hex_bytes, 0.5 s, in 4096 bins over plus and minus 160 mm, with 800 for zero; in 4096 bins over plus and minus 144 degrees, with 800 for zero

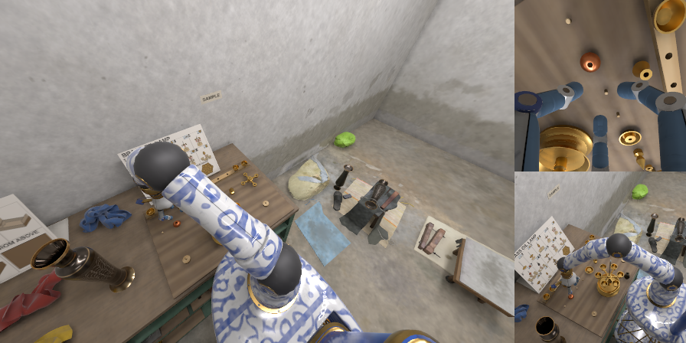R -374 710 393, 2 100 4, 31 -4 95, 44, tips 0 -30 147, 26 15 146, -26 15 146. Base. Camera 826, 0 75 66, 100 0 0

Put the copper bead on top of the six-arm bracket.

8626F99647FA80184FAF8800800800800800800800800800800800800
